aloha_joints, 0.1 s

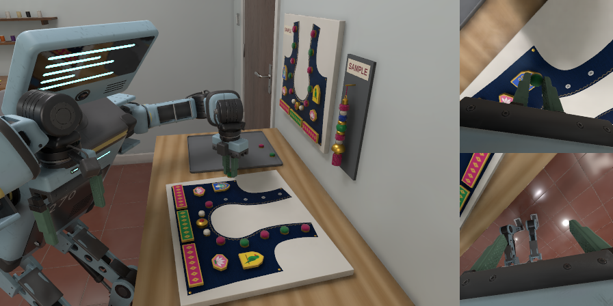R joints 151 52 -76 126 -56 107 -99, 357 -213 219, 0 0 -100, 0 -100 0, 110. L joints 122 58 -74 114 -86 103 -54, 474 288 79, 0 0 -100, 94 -34 0, 21. Torso joints 282. Base. Camera 811 -576 590, -33 84 -43, 93 36 -1
[2.130, 1.018, -1.291, 1.997, -1.495, 1.801, -0.937, 0.19, 2.629, 0.902, -1.331, 2.192, -0.977, 1.862, -1.727, 1.00, 0.282, 0.000, 0.000, 0.000]

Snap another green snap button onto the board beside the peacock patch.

[2.130, 0.896, -1.293, 1.976, -1.503, 1.805, -0.837, 0.00, 2.628, 0.902, -1.332, 2.194, -0.977, 1.861, -1.726, 1.00, 0.282, 0.000, 0.000, 0.000]
